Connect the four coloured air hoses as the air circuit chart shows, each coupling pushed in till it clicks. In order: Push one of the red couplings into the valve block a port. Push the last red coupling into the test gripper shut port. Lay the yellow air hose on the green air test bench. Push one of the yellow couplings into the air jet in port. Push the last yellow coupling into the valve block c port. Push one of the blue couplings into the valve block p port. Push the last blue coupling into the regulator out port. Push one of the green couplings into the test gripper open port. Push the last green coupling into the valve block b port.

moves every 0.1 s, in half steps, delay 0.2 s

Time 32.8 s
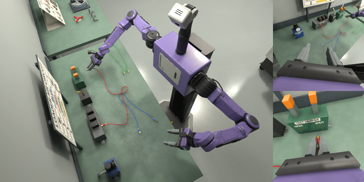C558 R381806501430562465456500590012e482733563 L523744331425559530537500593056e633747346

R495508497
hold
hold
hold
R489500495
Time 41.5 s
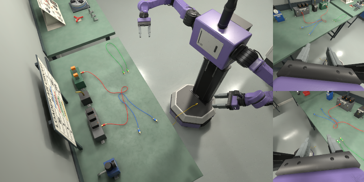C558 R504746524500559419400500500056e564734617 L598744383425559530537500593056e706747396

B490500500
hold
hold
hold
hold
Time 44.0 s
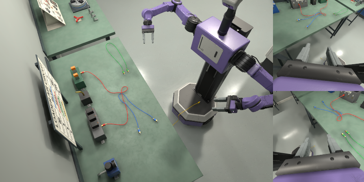C558 R509768527501559420400501500056e572753623 L603766386425559530537500593056e714767401

R500550500e500552500 L500550500e500552500
R500550500e500550500 L500550500e500550500
R500548500e500550500 L500548500e500550500
R500548500e500548500 L500550500e500548500
R500550500e500548500 L500550500e502550500
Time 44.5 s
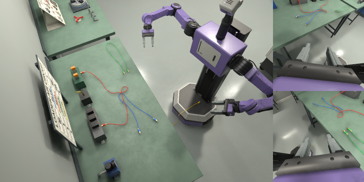C558 R509778527501559420400501500056e572764623 L603776386425559530537500593056e714777401

R500552500e500552500 L500552500e500552500
R500552500e500552500 L500550500e500552500
R500548500e500550500 L500548500e500550500
R500550500e500548500 L500550500e500548500
R500548500e500550500 L500548500e500550500
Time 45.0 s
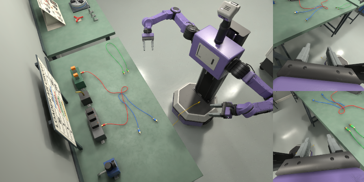C558 R509787527501559420400501500056e572773623 L603786386425559530537500593056e714787401

R500550500e500550500 L500550500e500550500
R500548500e500550500 L500548500e500550500
R500548500e500548500 L500548500e500548500
R500548500e500548500 L502548500e502548500
R500550500e500552500 L502550500e500552500
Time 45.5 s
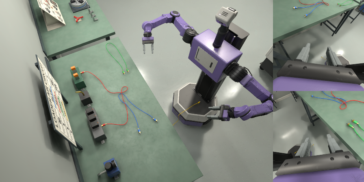C558 R509797527501559420400501500056e572783623 L603795386425559530537500593056e714796401

R500554500e500552500 L500554500e500554500
R500550500e500552500 L500552500e500552498
R500554500e500556500 L500554500e500554500
R500554500e500554500 L500554500e500554500
R500554500e500554500 L500554500e500554500
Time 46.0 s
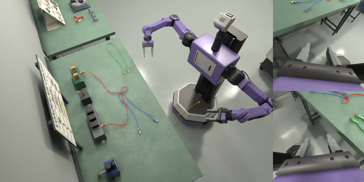C558 R509807527501559420400501500056e572793623 L603805386425559530537500593056e714806401

R500554500e500554500 L500552500e500554500
R500554500e500554500 L500554500e500554500
R500554500e500554500 L500552500e500554500
R500552500e500552500 L500552500e500552500
R500552500e500552500 L500552500e500552500
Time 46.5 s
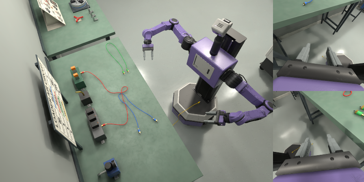C558 R509817527501559420400501500056e572803623 L603816386425559530537500593056e714817401

R500552500e500552500 L500552500e500552500
R500552500e500552500 L500554500e500552500
R500550500e500552500 L500552500e500552500
R500552500e500552500 L500552500e500552500
R500552500e500552500 L500550500e500552500
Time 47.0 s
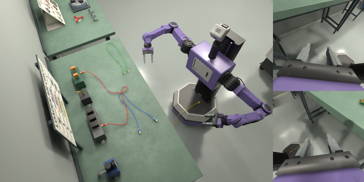C558 R509828527501559420400501500056e572813623 L603826386425559530537500593056e714827401

R500550500e500552500 L500550500e500550500
R500548500e500550500 L500550500e500550500
R502548500e500550500 L500548500e500550500
R502548500e500548500 L500548500e500548500
R500544500e500548500 L500544500e500546498
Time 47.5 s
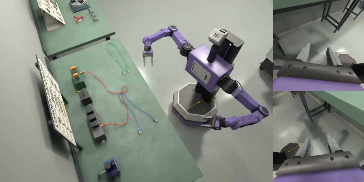C558 R509837527501559420400501500056e572823623 L603836386425559530537500593056e714837401

R500538500e496548499 L500538500e499546496
R500530500e496540499 L500530500e497536495
R500520500e498528500 L500520500e498526498
hold
hold
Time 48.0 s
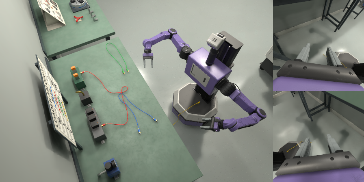C558 R509845527501559420400501500056e572833623 L603843386425559530537500593056e714846401

hold
hold
L494518507500496498500
L486540515499494494503
L476570525500488490500
L468594534501484486496
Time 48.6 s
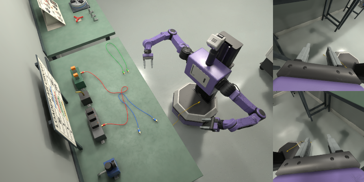C558 R509846527501559420400501500056e572834623 L603844386425559530537500593056e714847401

L462612541502480482500
L459624546500478480500
L460630551500476480500
L463632555500476480500
L466632560500476480500
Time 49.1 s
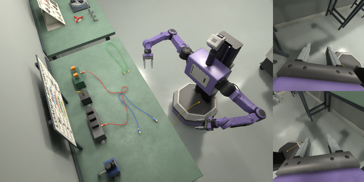C558 R509846527501559420400501500056e572834623 L597862392428566523527496596053e714847402

L469630565500476480496
L471628567500476480500
L474628572500476480495
L478626573500476480500
L483624578500476480500e351416424
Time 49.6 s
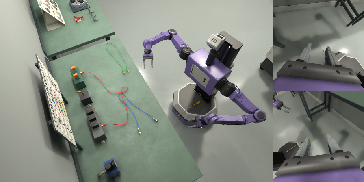C558 R509846527501559420400501500056e572834623 L589887403435575512511493599049e709840395

L488624581500476480500e326442437
L489622588500478480500
L490620592500478480500
L491616596502478482496
L493614597502476482500
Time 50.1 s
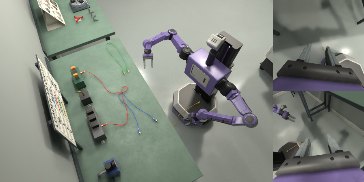C558 R509846527500559420400501500056e572834623 L586912418446584502493493600048e681826381

L496610600502476482496
L500608602500476480500
L503606605500476480500
L507606606500476480500
L510604605500476480500
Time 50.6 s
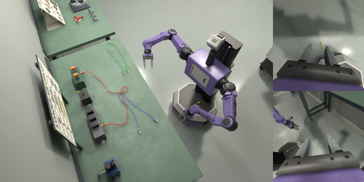C558 R509846527500560420400501500056e572834623 L585934436458590495477494597043e648837382

L510598601500478482500
L510588594502478484500
L509574580501482486500
L507556561503486488500
L504534538
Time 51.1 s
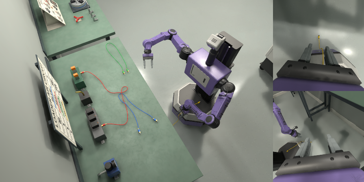C558 R509846527501560420400501500056e572834623 L586954456471595490462499592043e626855396

L502518519501496496500
hold
hold
hold
L500516500500498498494
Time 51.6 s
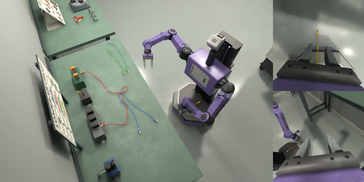C558 R509846527501559420400501500056e572834623 L587962464477597489456500590043e622863403

L502534500503494495485
L502558500507490489500
L502572498507488487500
L502578498507488487500
L502578500507492489500
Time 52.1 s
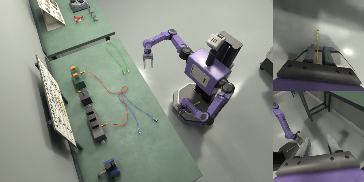C558 R509846527501559420400501500056e572834623 L587966464479597489454500589028e622865404

L502566500
L500550500503498497503
L502530500
L500514500500498500495
hold
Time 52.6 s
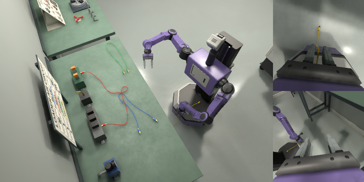C558 R509846527501559420400501500056e572834623 L587980464487599492449500586031e624873409

L500502500500500502474
hold
L500500500
hold
hold
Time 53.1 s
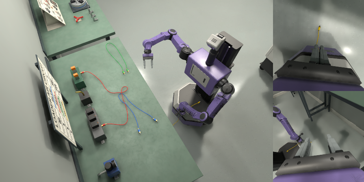C558 R509846527501559420400501500056e572834623 L587982464486599492449500586007e625874410

hold
L498476500
L495450497
L491414494
L488392489
L482374482
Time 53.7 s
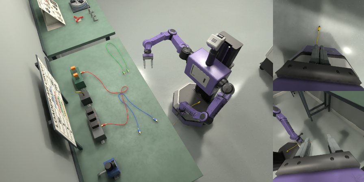C558 R509846527501559420400501500056e572834623 L587979464486599492449500586007e624873409

L475366474500502502500
L469364464498508508500
L462364457497514512500
L456368447496518518500
L451370442494520517500
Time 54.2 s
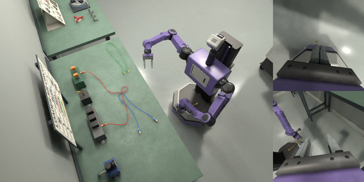C558 R509846527501559420400501500056e572834623 L583956460484598492450499586007e623858399

L450374438494520519500
L450372440496520520500
L452372440496520520500
L455368445496520520500
L458366448495520521500
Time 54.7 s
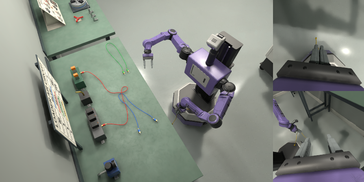C558 R509846527501559420400501500056e572834623 L575931449472596492461496592007e629840390

L461364453495520521500
L466362458495520521500
L469358462496520520500
L474356468496520520500
L478356471496520520500e572458489
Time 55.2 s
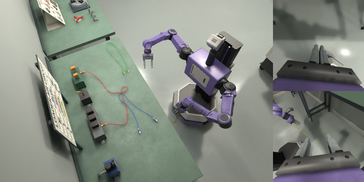C558 R509846527501559420400501500056e572834623 L567905439458591494475495597007e642825383

L483354476496520520500
L486354479496520520500
L487352483495520521500
L489352485495520521500
L490352488495520521500
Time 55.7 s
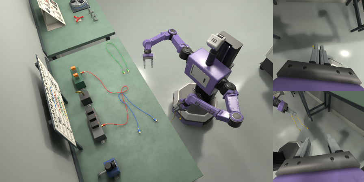C558 R509846527501559420400501500056e572834623 L562877434446584498489495599007e656816381

L492352488496520520500
L492358488496518520500
L494370489496518518500
L496392491497514514500
L497416493497512512500
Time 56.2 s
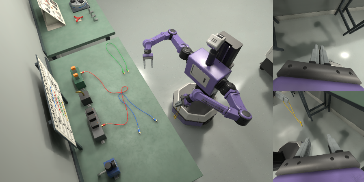C558 R509846527501559420400501500056e572834623 L561848431435576503503498600007e666810382

L499448496
L498472498
hold
hold
hold
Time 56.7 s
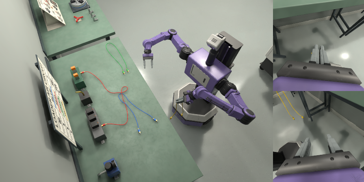C558 R509846527501559420400501500056e572834623 L560832430430571507510500599007e669808383

hold
hold
R500494500 L500496500
R500486500e500486500 L500488500e498492500
R500476500e500476500 L500478500e498482500
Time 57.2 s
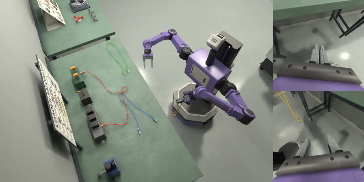C558 R509846527501559420400501500056e572834623 L560832430430571507510500599007e669808383

R500468500e502464500 L500468500e498470498
R500460500e502458500 L500460500e500460498
R500452500e500450500 L500450500e500450500
R500444500e500448500 L500442500e502446500
R502436500e498448500 L500434500e500442502
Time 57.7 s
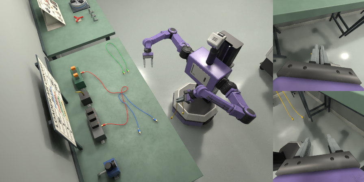C558 R509841527501559420400501500056e572830623 L560827430430571507510500599007e669804383

R500434500e496448499 L500436500e500444502
R500442500e498450500 L500442500e500448500
R500448500e500450500 L502448500e500450500
R500450500e500448500 L500448500e500448498
R500444500e500444500 L500444500e500444500
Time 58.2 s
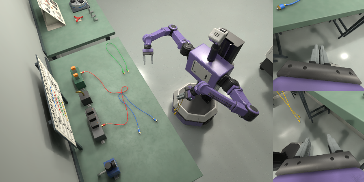C558 R509830527501559420400501500056e572820622 L560816430430571507510500599007e669793383

R500444500e500444500 L500444500e500444500
R500446500e500444500 L500446500e502446500
R500448500e500450500 L500448500e502448500
R500452500e500450500 L500452500e500452500
R500450500e500452500 L500450500e500452500
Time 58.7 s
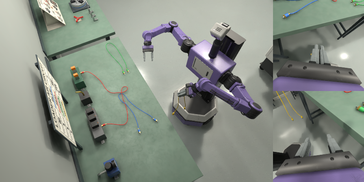C558 R509819527501559420400501500056e572809622 L560805430430571507510500599007e669783383

R500454500e500452500 L502454500e500454498
R500448500e500448500 L502448500e500448498
R500442500e500444500 L502442500e500442500
R502440500e500440500 L500440500e500440500
R502442500e500442500 L500442500e500442500
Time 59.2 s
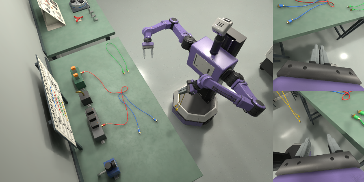C558 R509810527501559420400501500056e571800622 L560796430430571507510500599007e669774383

R500444500e500444500 L500444500e500444500
R500446500e500444500 L500444500e500444500
R500444500e500444500 L500444500e500444500
R500444500e500444500 L500444500e500444500
R500444500e500444500 L500444500e500444500
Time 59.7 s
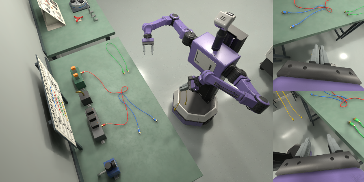C558 R509799527501559420400501500056e572789622 L560785430430571507510500599007e669762383

R500444500e500444500 L500444500e500444500
R500444500e500444500 L500444500e500444500
R500446500e500444500 L500446500e500444500
R500442500e500444500 L500442500e500444500
R500444500e500444500 L500444500e500444500
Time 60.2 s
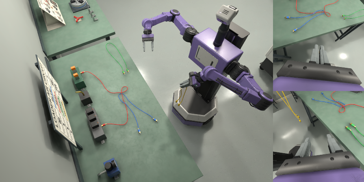C558 R509788527501559420400501500056e572778622 L560774430430571507510500599007e669752383

R500444500e500444500 L500444500e502444500
R502446500e500446500 L500446500e502446500
R502448500e500450500 L500448500e500450500
R500450500e500452500 L500448500e500452500
R500454500e500454500 L502452500e500454498
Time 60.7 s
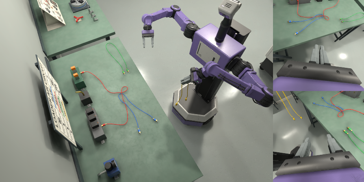C558 R509777527501559420400501500056e572767622 L560763430430571507510500599007e669741383

R500448500e500448500 L500448500e500448498
R500444500e500444500 L500444500e502444498
R500442500e500442500 L500444500e502442500
R500446500e500446500 L500446500e502446500
R500450500e500450500 L502450500e502450500
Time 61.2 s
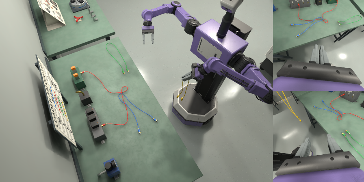C558 R509767527501559420400501500056e572757622 L560753430430571507510500599007e669731383

R500452500e500452500 L500450500e500452500
R500452500e500452500 L500452500e500452498
R500448500e500448500 L500448500e500448498
R500446498e500444500 L500446500e500446498
R502448498e502442500 L500448500e502446498
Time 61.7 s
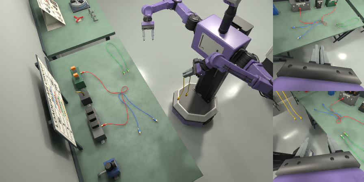C558 R509757527501559420400501500056e572747622 L560743430430571507510500599007e669721383

R502456500e504444501 L500456500e502450498
R502464500e504454501 L500464500e502456498
R500474500e502466500 L500472500e502466498
R500482500e500482500
Re500490500
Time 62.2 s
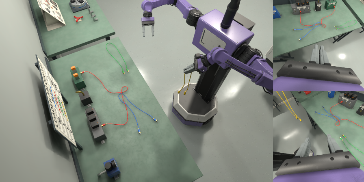C558 R509748527501559420400501500056e572737623 L560734430430571507510500599007e669711383

hold
hold
L502498500
hold
hold
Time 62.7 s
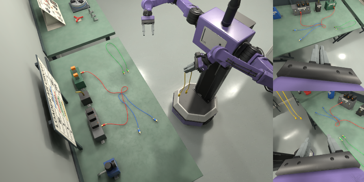C558 R509746527501559420400501500056e572734623 L560732430430571507510500599007e669708383

hold
hold
hold
hold
hold
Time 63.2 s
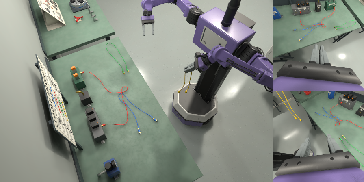C558 R509746527501559420400501500056e572734623 L560732430430571507510500599007e669708383

hold
hold
hold
hold
hold
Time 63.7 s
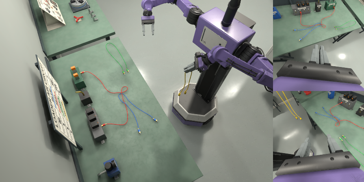C558 R509746527501559420400501500056e572734623 L560732430430571507510500599007e669708383

hold
hold
hold
hold
hold
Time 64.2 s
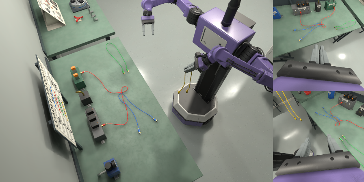C558 R509746527501559420400501500056e572734623 L560732430430571507510500599007e669708383

hold
hold
hold
hold
hold
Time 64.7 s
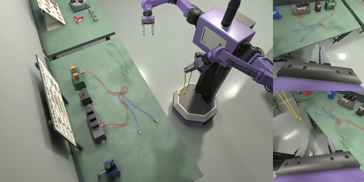C558 R509746527501559420400501500056e572734623 L560732430430571507510500599007e669708383

hold
hold
hold
hold
hold
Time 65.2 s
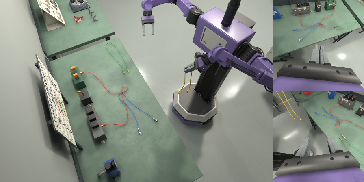C558 R509746527501559420400501500056e572734623 L560732430430571507510500599007e669708383

hold
hold
hold
hold
hold
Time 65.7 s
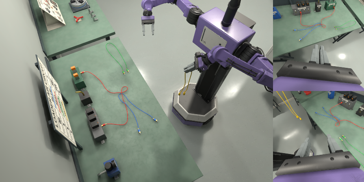C558 R509746527501559420400501500056e572734623 L560732430430571507510500599007e669708383

hold
B505500494
B516500482
B530499465
R492504498 L488504497 B543498450
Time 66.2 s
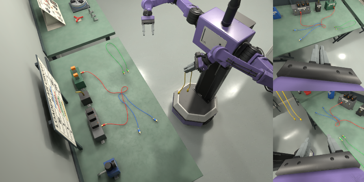C558 R509746528500559420400501500056e572734623 L560732430430571507511500599007e669708383

B553497438
R491504502 B561496430
B567495423
B569495421
B567495423
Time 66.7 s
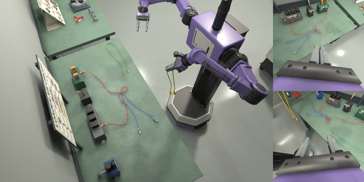C558 R495746540486560421402501518056e574734623 L527732435432571520528500596007e627708370

B562496429
L502498502 B555497437
B545498450
R506498499 B532498462
L509496498 B518499478
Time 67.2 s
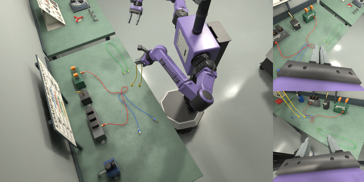C558 R478746564467560427409501542056e576734623 L482732453440571536551500586007e562708365

R507496497 B510499497
R507496495 B514500515
B528500531
R491502494 L493502494 B543501546
L483508494 B555502558
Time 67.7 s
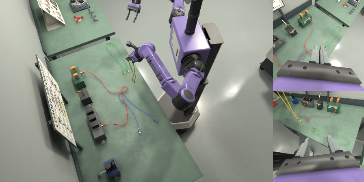C558 R473746569462559429412501547056e573734623 L471731459441571539556501583007e544708366

R481506494 B563503567
L497502493 B565504569
B562504567
B555503559
B544502546
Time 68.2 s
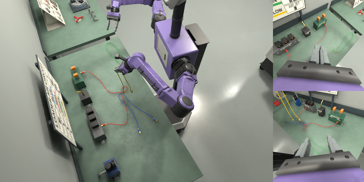C558 R433746542476559423405501530056e522734613 L452732433436571528540500592007e543708355

L503498505 B530501532
R507498506 B514501516
R512496509
L510494508
L507496506
